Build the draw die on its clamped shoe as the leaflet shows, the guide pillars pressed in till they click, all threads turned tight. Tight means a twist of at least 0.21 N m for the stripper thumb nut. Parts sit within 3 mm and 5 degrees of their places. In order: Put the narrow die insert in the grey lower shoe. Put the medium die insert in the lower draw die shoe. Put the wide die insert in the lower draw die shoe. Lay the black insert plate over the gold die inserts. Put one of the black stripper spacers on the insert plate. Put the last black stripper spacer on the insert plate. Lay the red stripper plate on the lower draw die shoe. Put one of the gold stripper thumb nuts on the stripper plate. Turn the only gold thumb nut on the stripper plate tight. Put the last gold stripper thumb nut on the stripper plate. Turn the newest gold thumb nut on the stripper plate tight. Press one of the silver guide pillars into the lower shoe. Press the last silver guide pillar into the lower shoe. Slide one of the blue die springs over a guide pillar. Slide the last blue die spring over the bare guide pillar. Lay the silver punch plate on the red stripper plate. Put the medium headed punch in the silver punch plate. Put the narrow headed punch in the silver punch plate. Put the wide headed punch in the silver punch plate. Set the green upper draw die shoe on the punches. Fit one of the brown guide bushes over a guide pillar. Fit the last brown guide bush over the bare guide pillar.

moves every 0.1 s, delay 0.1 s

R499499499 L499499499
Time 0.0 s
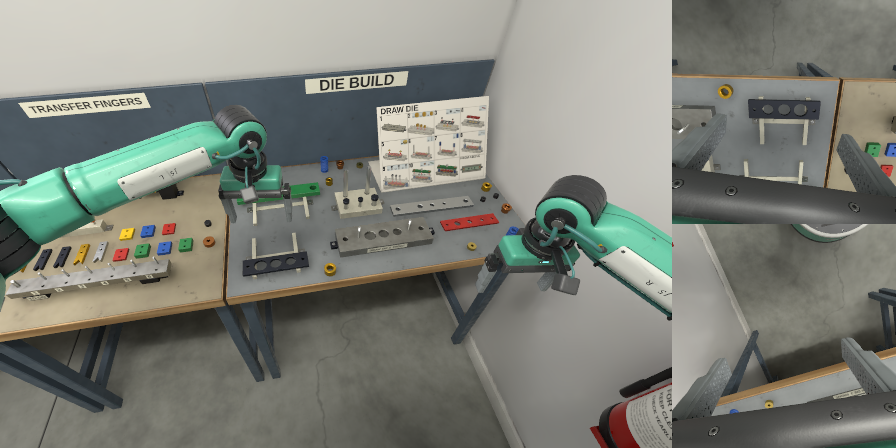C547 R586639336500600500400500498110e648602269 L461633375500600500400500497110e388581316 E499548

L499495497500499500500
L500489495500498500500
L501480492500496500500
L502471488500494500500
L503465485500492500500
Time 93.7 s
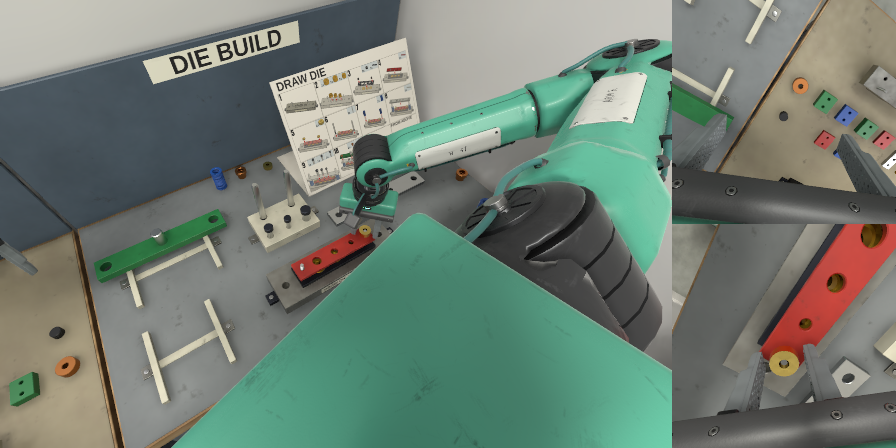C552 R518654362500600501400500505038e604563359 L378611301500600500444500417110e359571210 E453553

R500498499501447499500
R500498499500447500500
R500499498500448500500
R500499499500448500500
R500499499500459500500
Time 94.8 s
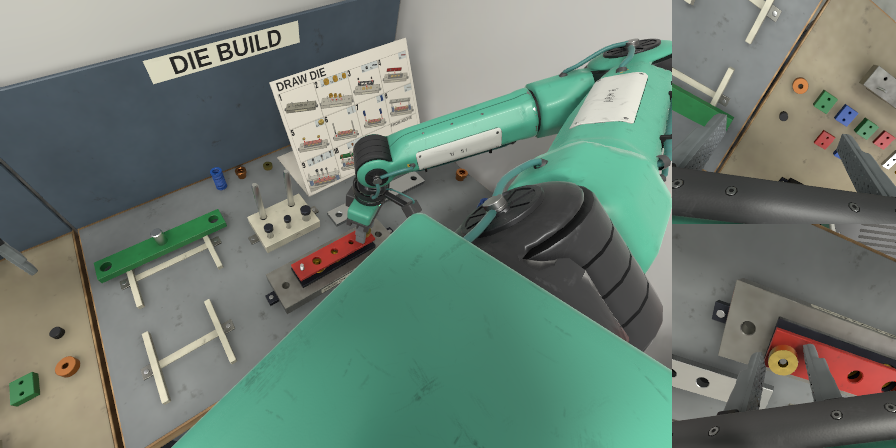C552 R518654362499600502455502411038e604563359 L378611301500600500444500417110e359571210 E453553

hold
hold
R500499498500512500500
R500499498500533500500
R500499498500547500500
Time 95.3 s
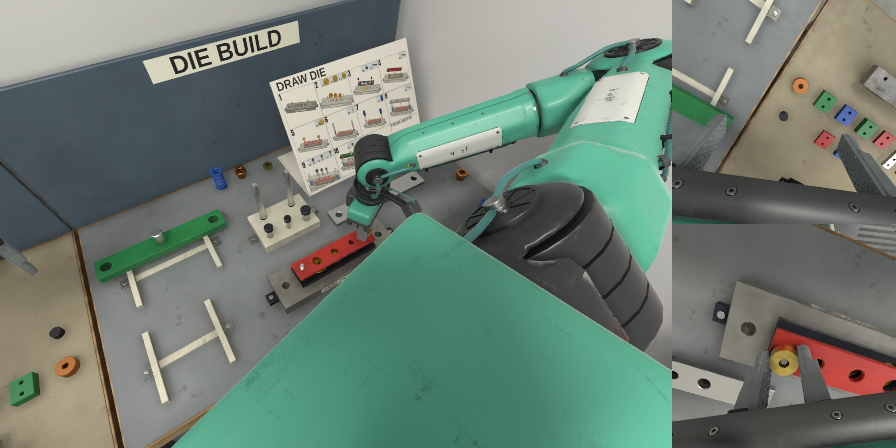C552 R518654362500600502444501417026e604563359 L378611301500600500444500417110e359571210 E453553

R500499498499552501500
R500499498499553501500
R500499498500553501500
R500498499500552501500
R500498499500552501500
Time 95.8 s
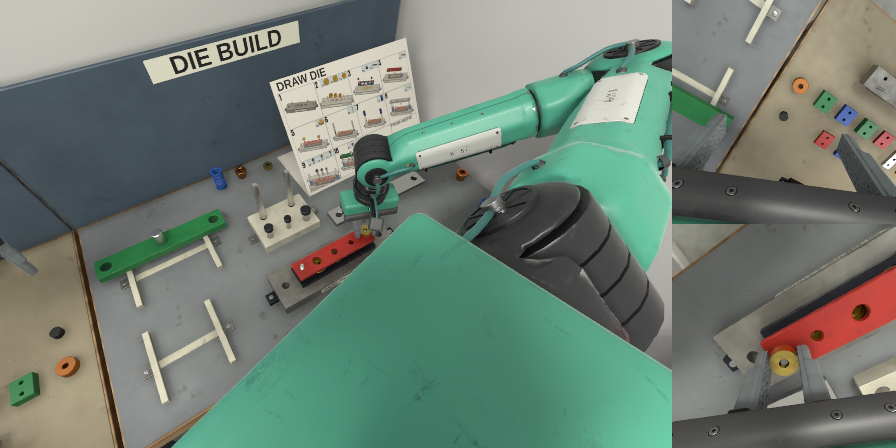C552 R518654362500600502400500498026e604563358 L378611301500600500444500417110e359571210 E453553

R500499499500553501500
R500499499500553501500
R500499499500553501500
R500499499500553501500
R500499498500553501500
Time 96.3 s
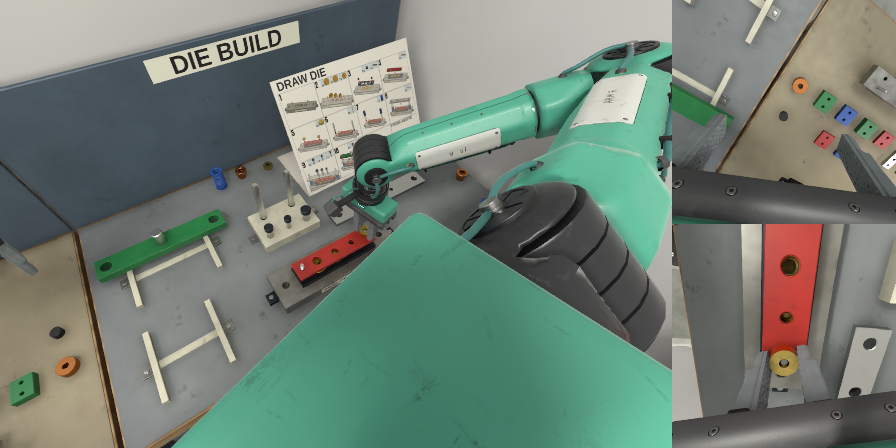C552 R518654362500600501442499581026e604564359 L378611301500600500444500417110e359571210 E453553

R501499498501552501500
R501499498501552501500
R501499498500553501500
R501499498500553501500
R501499498500553501500
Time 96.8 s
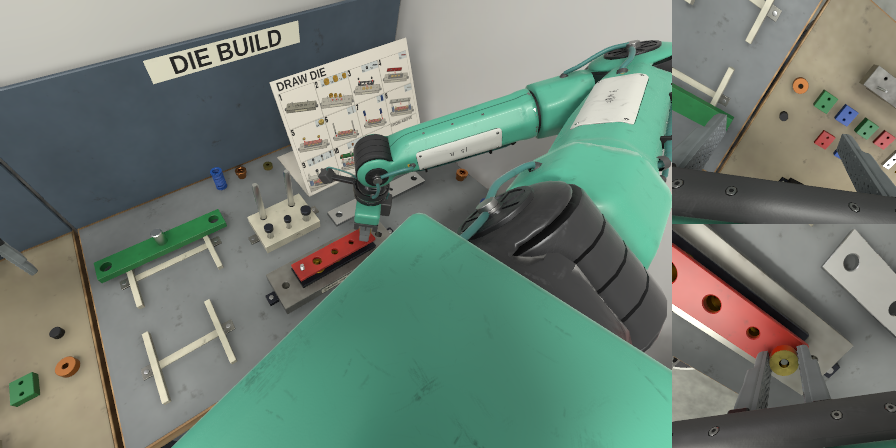C552 R518654362499600502534499594026e604563358 L378611300500600500444500417110e359571210 E453553

R501499498500552500500
R501499498500552500500
R501499498500553500500
R501499498500553501500
R500499498500553501500
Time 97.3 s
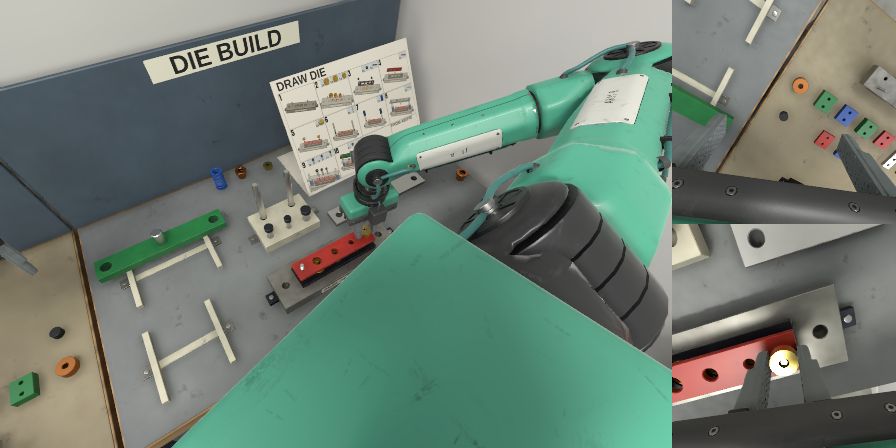C552 R518654362500600503597500525026e604564358 L378611300500600500444500417110e359571210 E453553

R500499497499553501500
R500498497499545501500
R500498497500531501500
R500498498500521501500
R500498498500518501500
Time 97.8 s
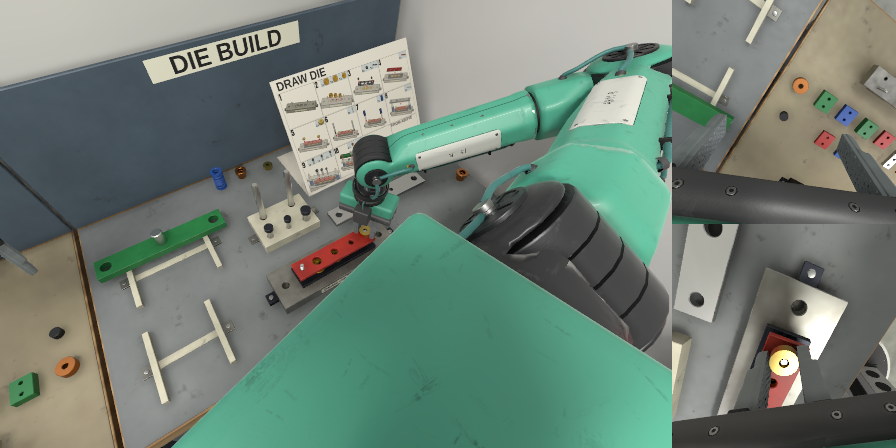C552 R518654362500600503587501451026e604564358 L378611300500600500444500417110e359571210 E453553

R500498498500517501500
R500498498500517501500
R500498498500525501500
R500499498500539501500
R500499498500537501512
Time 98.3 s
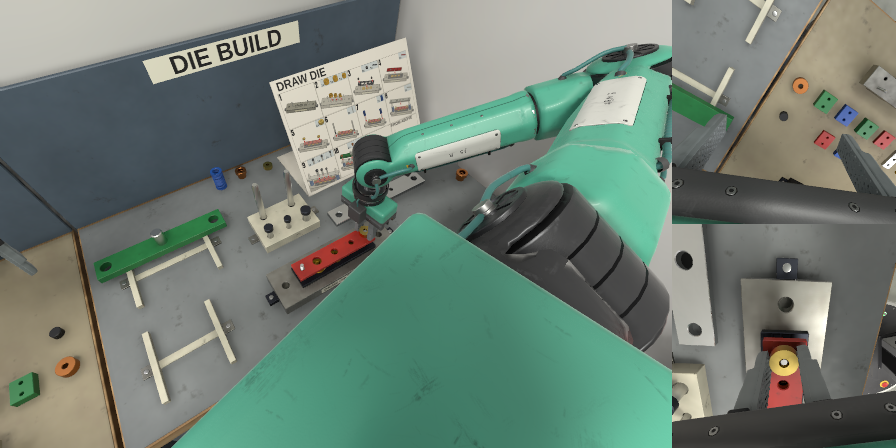C552 R518654362501600502560501420026e604565358 L378611300500600500444500417110e359571210 E453553

R500499498500520501500
hold
hold
R500499499501488500500
R500498499501467500500
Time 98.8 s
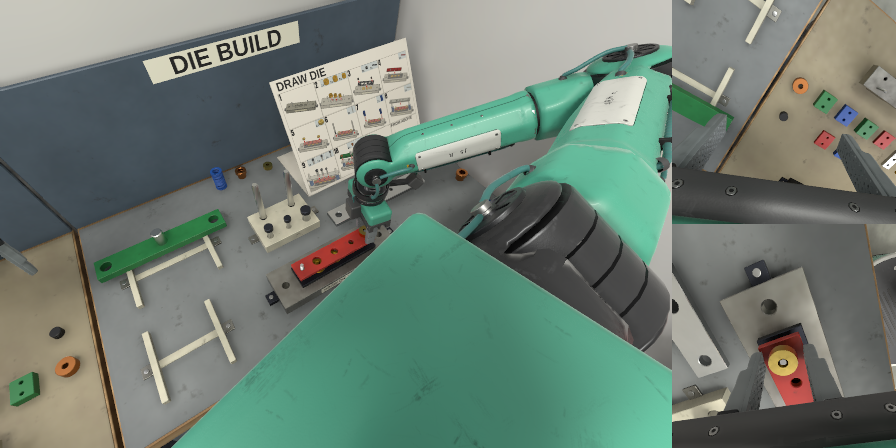C552 R518654362500600502539502408038e604564358 L378611301500600500444500417110e359571210 E453553

R500498498500451500500
R500499499500446499500
R500499499501446499500
R500499499500447500500
R500499498500447500500
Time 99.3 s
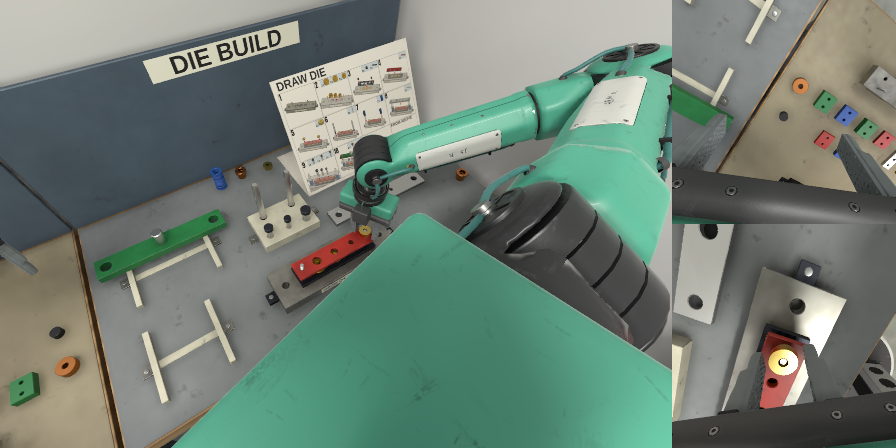C552 R518654362500600502596501473038e604564358 L378611301500600500444500417110e359571210 E453553

R500499499501446499500
R500499499501446499500
R500499499500446500500
R500499499500446500500
R500499498500446499500
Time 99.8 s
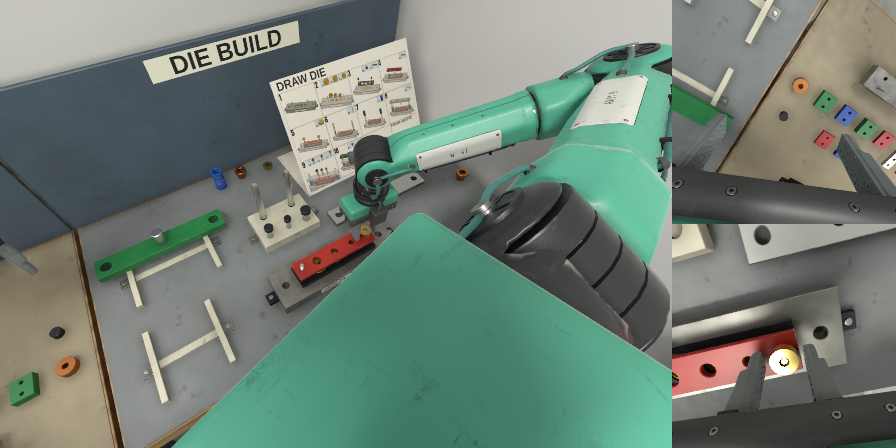C552 R518654362499600502576499565038e604564358 L378611301500600500444500417110e359571210 E453553

R500499498501446499500
R500498499501446500500
R501498499500446500500
R501499499500447499500e498500502
R500499499500447499500
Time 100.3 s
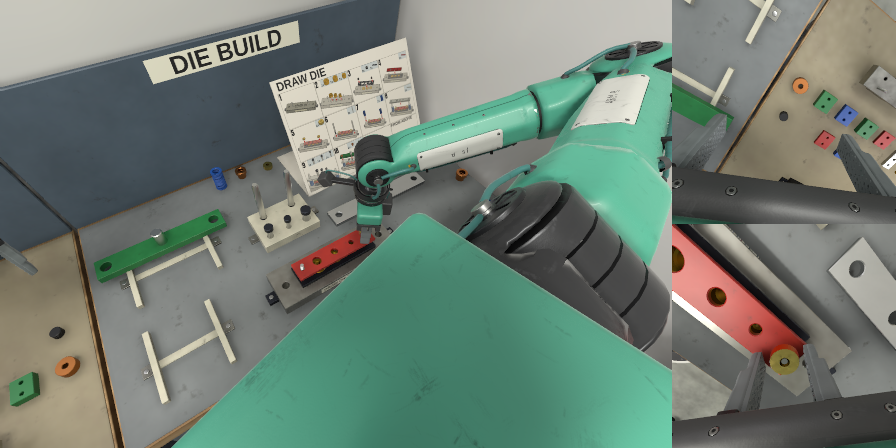C552 R518654362499600502486498599038e604563358 L378611301500600500444500417110e359571210 E453553

R499499499500446500500
R500499498500446500500
R501499498501446499500
R501499499501446499500
R500499499500446499500
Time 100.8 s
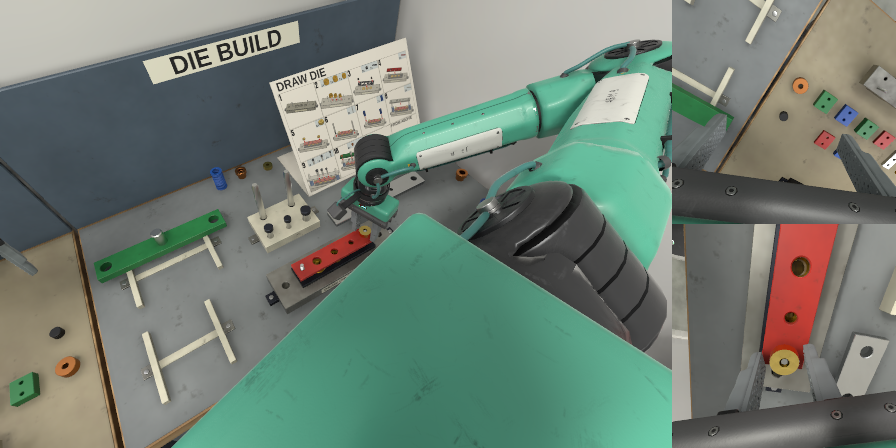C552 R518654362499600502410499543038e604564358 L378611301500600500444500417110e359571210 E453553

R500499499500446500500
R500499498500446500500
R501499498501446499500
R500498499501446499500
R500499499500446499500
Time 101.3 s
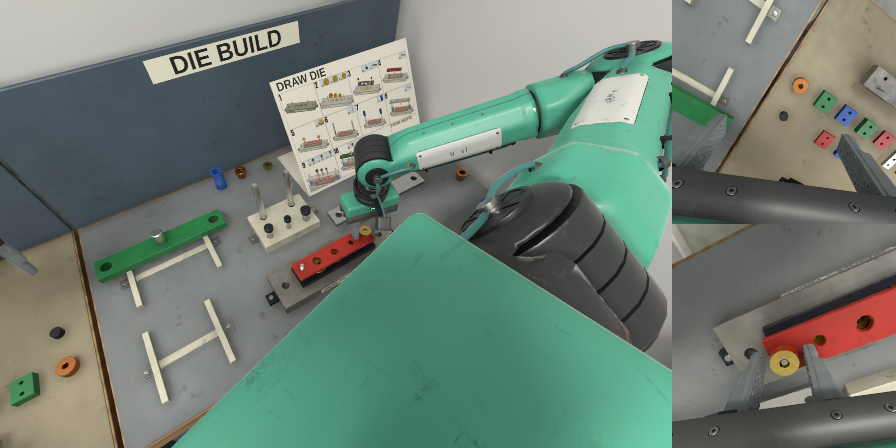C552 R518654362500600502415501448038e604564358 L378611301500600500444500417110e359571210 E453553

R500499499500447499500
R500499499500458500500
R500499498500479500500
hold
hold
